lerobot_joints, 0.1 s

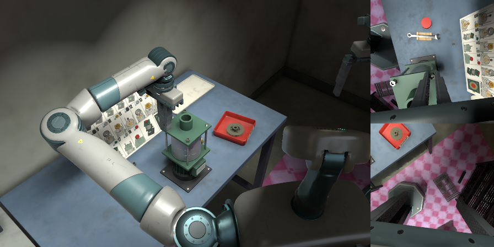R joints 147 55 -114 108 -53 104 -130, 455 -345 419, 1 0 -100, 0 -100 0, 128. L joints 109 49 -88 110 -73 100 -168, 539 266 266, 0 0 -100, 77 63 0, 14. Torso joints 618. Base. Camera -313 318 1088, 71 -10 -69, -14 -99 0
{"right_j1.pos": 147.4, "right_j2.pos": 55.3, "right_j3.pos": -113.8, "right_j4.pos": 107.6, "right_j5.pos": -53.4, "right_j6.pos": 104.3, "right_j7.pos": -129.8, "right_grip.pos": 100, "left_j1.pos": 108.8, "left_j2.pos": 49.5, "left_j3.pos": -88.2, "left_j4.pos": 110.2, "left_j5.pos": -72.9, "left_j6.pos": 100.5, "left_j7.pos": -168.2, "left_grip.pos": 11, "t1.pos": 618.2, "forward.pos": 0.0, "left.pos": 0.0, "turn_left.pos": 0.0}

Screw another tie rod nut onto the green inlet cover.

{"right_j1.pos": 147.4, "right_j2.pos": 55.3, "right_j3.pos": -113.8, "right_j4.pos": 107.6, "right_j5.pos": -53.4, "right_j6.pos": 104.3, "right_j7.pos": -129.8, "right_grip.pos": 100, "left_j1.pos": 108.8, "left_j2.pos": 49.4, "left_j3.pos": -88.2, "left_j4.pos": 110.2, "left_j5.pos": -72.9, "left_j6.pos": 100.5, "left_j7.pos": -168.2, "left_grip.pos": 22, "t1.pos": 618.3, "forward.pos": 0.0, "left.pos": 0.0, "turn_left.pos": 0.0}
